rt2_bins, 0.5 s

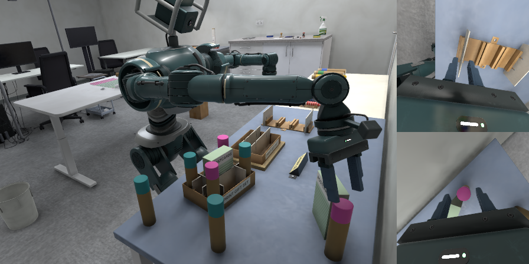R 692 -292 187, 29 -17 -94, -50 -87 0, 59. L 271 403 118, 1 0 -100, 100 -1 1, 24. Base. Camera 708 -789 527, -55 73 -41, 82 57 -8

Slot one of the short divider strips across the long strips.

0 128 128 128 128 128 128 117 129 126 99 127 130 130 200 128 128 128
